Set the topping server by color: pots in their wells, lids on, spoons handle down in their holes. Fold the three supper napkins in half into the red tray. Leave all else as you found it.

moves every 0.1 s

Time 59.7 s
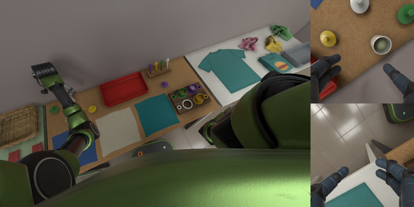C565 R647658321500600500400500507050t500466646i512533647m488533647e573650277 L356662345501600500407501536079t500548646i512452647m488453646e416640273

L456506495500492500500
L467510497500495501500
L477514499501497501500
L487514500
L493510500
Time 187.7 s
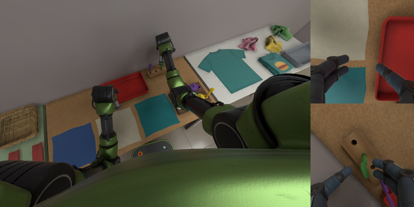C565 R514669418500600500486500401037t500473645i512526647m488527646e534631319 L440660325500600500466500594050t500534646i512467646m488467646e443654237

R499523499t500503499i500497499
R500523499t500502500i500498500m500498500
R500518499t500502500i500498500
R500513499t500500501i500499500m500499500
R500507499t500502500i500498500m500497500
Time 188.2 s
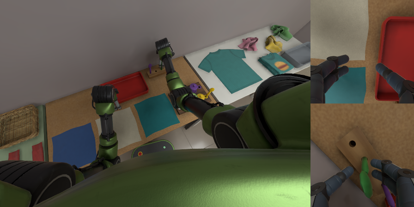C565 R513677418500600500486500401032t500475645i512524646m488524646e534632317 L440660325500600500466500594050t500534646i512467646m488467646e443654237

Rt500500501i500501500m500499500
hold
Rt500504500i500496500m500496500
Rt500506500
Rm500496500
Rt500506500i500495500m500495500
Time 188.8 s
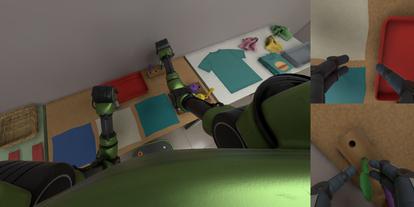C565 R513678418500600500486500401022t500480646i512520646m488520646e534632317 L440660325500600500466500594050t500534646i512467646m488467646e443654237

Rt500506500i500495500
Rt500506500m500496500
Rt500506500i500495500m500495500
Rt500506500i500495500
Rt500506500m500495500
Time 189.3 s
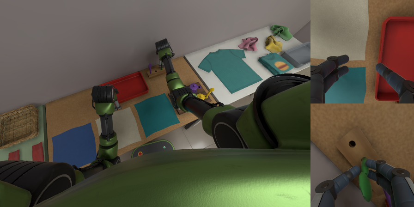C565 R513678418500600500486500401008t500489646i512514647m488514646e534632317 L440660325500600500466500594050t500534646i512467646m488467646e443654237

Rt500506500i500495500m500495500
Rt500502499i500499500m500499500
Rt500505497i500496498m500496498
Rt500508495i500494497m500494497
Rt500510495i500493497m500492497
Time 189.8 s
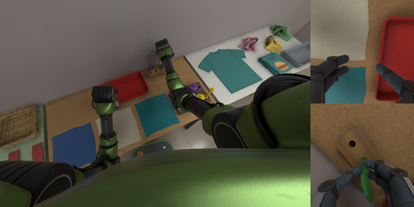C565 R513678418500600500486500401004t500491646i512512647m488513647e534632317 L440660325500600500466500594050t500534646i512467646m488467646e443654237

Ri500493497
Rm500492497
hold
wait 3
R500497499
R500494499
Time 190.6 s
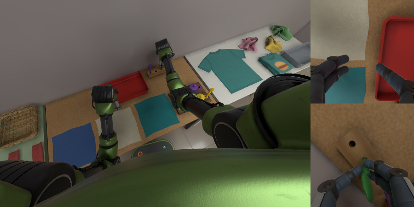C565 R513678418500600500486500401002t500492645i512511646m488512646e534632317 L440660325500600500466500594050t500534646i512467646m488467646e443654237

R500490499
R501485499
R501479499
R501474498
R501470495
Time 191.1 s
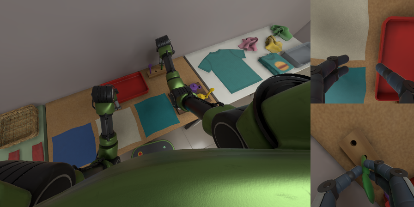C565 R514672418500600501486501401002t500492645i512511646m488512646e534632318 L440660325500600500466500594050t500534646i512467646m488467646e443654237

R502468490500501500500
R504475478500503500500
R507485465499504500500
R509494456499505500500
R510498453499506500500
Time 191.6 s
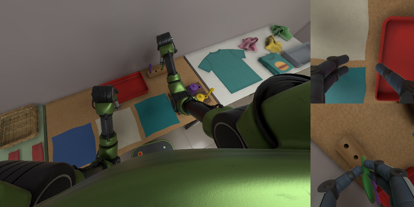C565 R516663408500600500482500402002t500492645i512511646m488512646e535636312 L440661325500600500466500594050t500534646i512467646m488467646e443654237

R510500452500506500500
R510501452499506500500
R511500452499506500500
R511500453499506500500
R513501453499506500500
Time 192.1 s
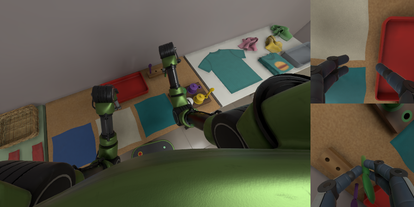C565 R520663388499600501473500404002t500492645i512511646m488512646e538645297 L440661325500600500466500594050t500534646i512467646m488467646e443654237

R515501453499506500500
R517501454499506500500t500507497i500494498m500491496
R518501455500506500500
R519501455500506499500
R519501456500506499500
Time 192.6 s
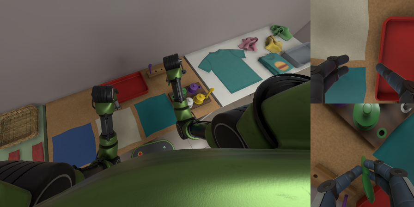C565 R527663369499600501465501406002t500492645i512511646m488512646e543651281 L440661325500600500466500594050t500534646i512467646m488467646e443654237

R518501458499506500500
R516502461499506500500
R514504466499505500500
R512507472499504500500
R508511482
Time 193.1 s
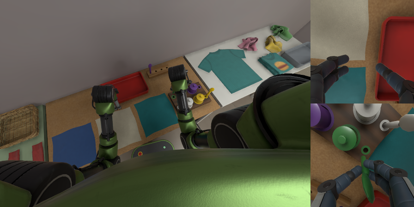C565 R533665353499600500457500410002t500492645i512511646m488512646e548654267 L440661325500600500466500594050t500534646i512467646m488467646e443654237

R505513490
R502512496
R500508498
R500505499
hold
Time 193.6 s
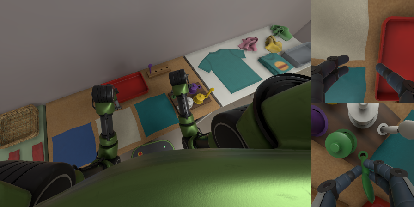C565 R535669351499600500457500410002t500492645i512511646m488512646e549654262 L440661325500600500466500594050t500534646i512467646m488467646e443654237

R500500499
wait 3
R501500499
R501501499
R501502499
R500503499
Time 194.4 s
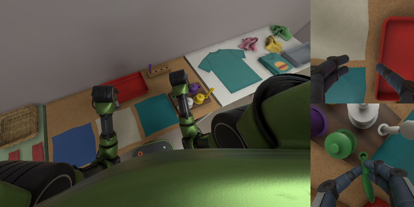C565 R535670351499600500457499410002t500492645i512511646m488512646e549654262 L440661325500600500466500594050t500534646i512467646m488467646e443654237

R500505499
R500507499
R500508499
R500508499
R500508499
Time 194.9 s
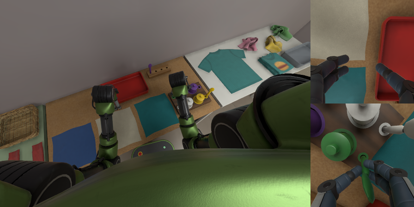C565 R535673351500600500457499410002t500492645i512511646m488512646e550654261 L440661325500600500466500594050t500534646i512467646m488467646e443654238

R500508500
R500508499
R500507499
R500505499
R500504499
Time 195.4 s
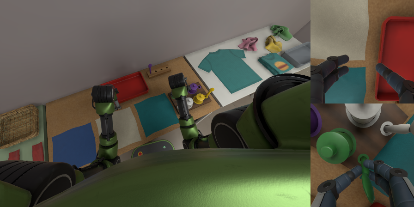C565 R535676351499600500457499410002t500492645i512511646m488512646e550654259 L440661325500600500466500594050t500534646i512467646m488467646e443654238

hold
R500502499
hold
R500502499
hold
R500501499
hold
R501500499
hold
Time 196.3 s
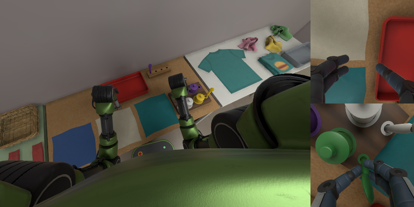C565 R535677351499600500457500410002t500492645i512510646m488511646e550654259 L440661325500600500466500594050t500534646i512467646m488467646e443654238

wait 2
R500499499
Rt500505498i500496498m500493497
Rt500502499i500499499m500498499
R500499499t500499500i500501500m500501500
Rt500498500i500502500m500502500
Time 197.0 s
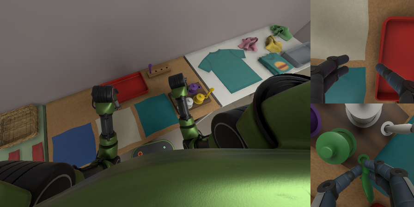C565 R535677351499600500457499410003t500491645i512511646m488513646e550654259 L440661325500600500466500594050t500534646i512467646m488467646e443654238

Rt500497500i500503500m500503500
Rt500496500i500504500m500504500
Rt500486500i500514500m500514500
Rt500486500
Ri500509500m500507500
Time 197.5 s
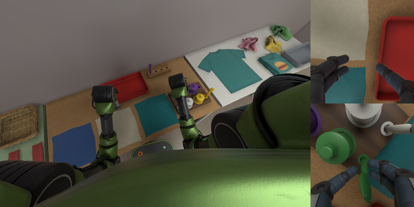C565 R535677351499600500457500410026t500480645i512522646m488523646e550654259 L440660325500600500466500594050t500534646i512467646m488467646e443654238

hold
Ri500501501
Ri500500501
Rt500499500
hold
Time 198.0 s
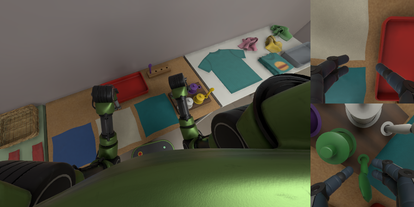C565 R535677351499600500457500410033t500475645i512525647m488525646e550654259 L440661325500600500466500594050t500534646i512467646m488467646e443654238

hold
hold
hold
R500497498t500496501i500504500m500504501
R499495498t500495501i500505500m500505501
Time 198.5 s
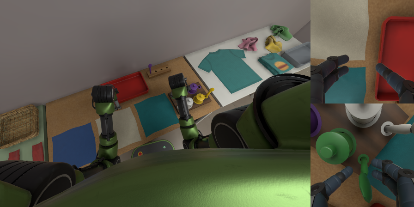C565 R535677351499600500457499410035t500473645i512526647m488525646e550654259 L440661325500600500466500594050t500534646i512467646m488467646e443654238

R499493498t500495500i500505500m500506500
R499492498
R500490498i500502500
R500487499t500499500
R498479500
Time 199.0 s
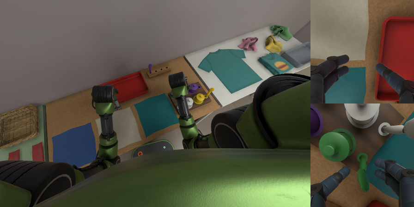C565 R534673351500600500457500410045t500468645i512531647m488531646e550654260 L440661325500600500466500594050t500534646i512467646m488467646e443654238

R495471502
R486462506
R478458512
R470464522500498500500
R467473532500495500500t500501500i500499500
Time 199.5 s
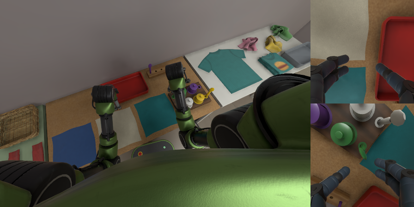C565 R528659355499600500457500410046t500468645i512531647m488531646e545653273 L440660325500600500466500594050t500534646i512467646m488467646e443654238

R466484541500492499500m500499500
R467490546500491499500m500500501
R467495548501490500500m500499500
R467496548501490500500i500499500
R467497547501490501500
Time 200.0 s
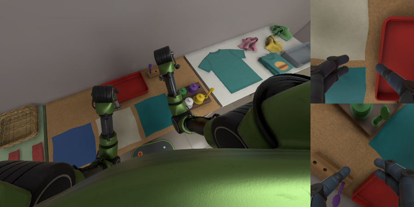C565 R514654374501600500469500405044t500469645i512530647m488531647e536647292 L440661325500600500466500594050t500534646i512467646m488467646e443654237

R466498547501491501500t500501500
R466499547501491501500m500499500
R466499548501491500500
R466499548501491500500
R467500546501491500500i500499500
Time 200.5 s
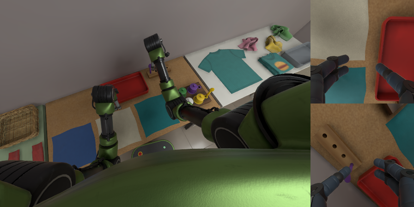C565 R499654394501600499482500402043t500470645i512530647m488530646e528638308 L440661325500600500466500594050t500534646i512467646m488467646e443654237

R472505540501493501500
R478510532501495501500
R487512522
R493511513
hold
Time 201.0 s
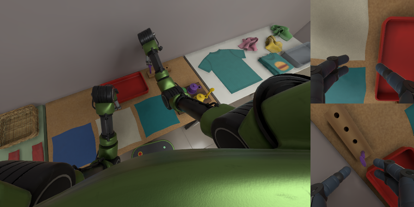C565 R491658408501600500489500401042t500470645i512529647m488530646e523630316 L440661325500600500466500594050t500534646i512467646m488467646e444654237

R499503502
hold
hold
hold
R501503499m500499500
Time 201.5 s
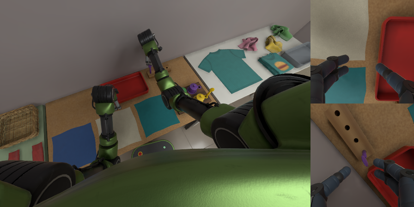C565 R490659409500600500489500401042t500470645i512529647m488530646e523629316 L440661325500600500466500594050t500534646i512467646m488467646e443654237

R501509499i500499500m500500501
R501517499t500504499i500497499m500498500
R500523499t500502500i500498500
R500527498t500503499i500497499m500497499
R500528498500499501500t500502500i500498500m500497500
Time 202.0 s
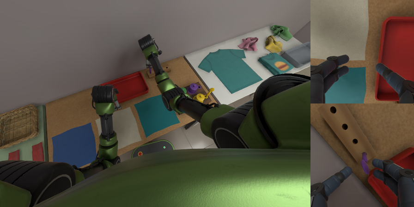C565 R490666409501600500489500401038t500472645i512527646m488528646e524631315 L440660325500600500466500594050t500534646i512467646m488467646e443654237

R500528499t500502500m500498500
R501527499i500498500m500498500
R500523499t500501500
R500518499t500505499i500496499m500496499
R500510499t500501500i500499500m500499500
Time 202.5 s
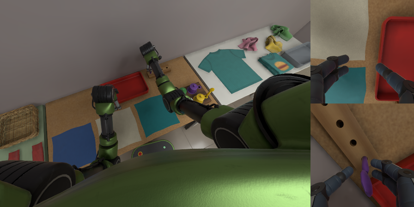C565 R490677408500600500490500401030t500476645i512523646m488524646e525633313 L440660325500600500466500594050t500534646i512467646m488467646e443654237

Rt500504499i500497499m500497499
Rt500498501i500501501m500500501
Rt500502501i500497501m500497501
Rt500503501i500497501m500497501
Ri500495500m500495500
Rt500505500i500495500m500494500
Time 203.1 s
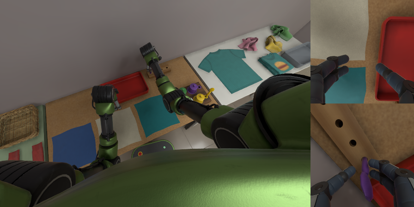C565 R490678408500600500490500401024t500479645i512520647m488521647e525633313 L440661325500600500466500594050t500534646i512467646m488467646e443654237

Rt500505500i500495500m500494500
Rt500505500i500495500m500495500
Rt500505500i500495500m500494500
Rt500505500i500495500m500494500
Rt500505500i500495500m500494500
